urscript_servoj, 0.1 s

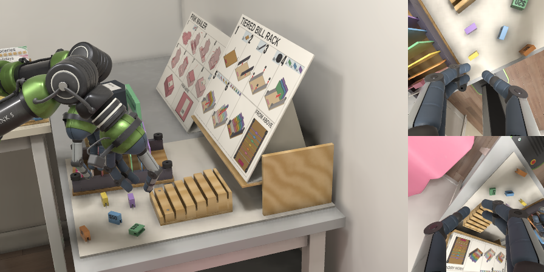R joints 21 -3 120 -5 -75 -150, 492 -358 169, 19 18 -96, -69 72 0, 21, tips 0 -19 145, 12 18 146, -12 18 146. L joints -39 16 89 37 -99 99, 424 -128 105, 5 4 -100, -60 -80 -6, 21, tips 0 19 146, 12 -18 146, -12 -18 147. Torso joints 694. Base. Camera 352 -1324 691, 25 88 -41, 95 -29 -5
servoj([0.3746, -0.0449, 2.0960, -0.0912, -1.3118, -2.6189]) # right
rq_move(213) # right
set_thumb([0.000, -0.019, 0.145]) # right
set_index([0.012, 0.018, 0.146]) # right
set_middle([-0.012, 0.018, 0.146]) # right
servoj([-0.6769, 0.2728, 1.5447, 0.6484, -1.7337, 1.7332]) # left
rq_move(213) # left
set_thumb([0.000, 0.019, 0.146]) # left
set_index([0.012, -0.018, 0.146]) # left
set_middle([-0.012, -0.018, 0.147]) # left
set_torso([0.694])
set_base([0.000, 0.000, 0.0000])

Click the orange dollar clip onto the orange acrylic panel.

servoj([0.3734, -0.0455, 2.0956, -0.0922, -1.3105, -2.6182]) # right
servoj([-0.7680, 0.3608, 1.3961, 0.6438, -1.7735, 1.5873]) # left
set_index([0.012, -0.019, 0.147]) # left
